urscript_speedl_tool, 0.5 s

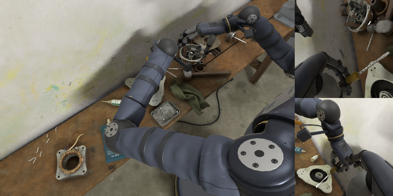R 163 577 581, -46 87 -18, -89 -45 10, 96, tips 15 -12 123, 21 106 124, 4 106 125, -13 107 122, -28 104 102. L 14 650 586, -45 89 12, -40 -8 -91, 15, tips 15 -30 124, 24 -59 125, 6 -61 126, -10 -43 57, -22 -42 51. Base. Camera 783, -3 85 53, 100 3 0

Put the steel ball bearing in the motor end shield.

speedl(in_tool([0.000, 0.000, 0.000, 0.00, 0.00, 0.00]), a=5) # right
rq_move(0) # right
set_thumb([0.000, 0.000, 0.000]) # right
set_index([0.000, 0.000, 0.000]) # right
set_middle([0.000, 0.000, 0.000]) # right
set_ring([0.000, 0.000, 0.000]) # right
set_little([0.000, 0.000, 0.000]) # right
speedl(in_tool([0.045, -0.107, 0.072, 0.24, 0.58, 0.30]), a=5) # left
rq_move(255) # left
set_thumb([0.000, 0.000, 0.000]) # left
set_index([0.000, 0.000, 0.000]) # left
set_middle([0.000, 0.000, 0.000]) # left
set_ring([0.000, 0.000, 0.000]) # left
set_little([0.000, 0.000, 0.000]) # left
set_base([0.000, 0.000, 0.000])
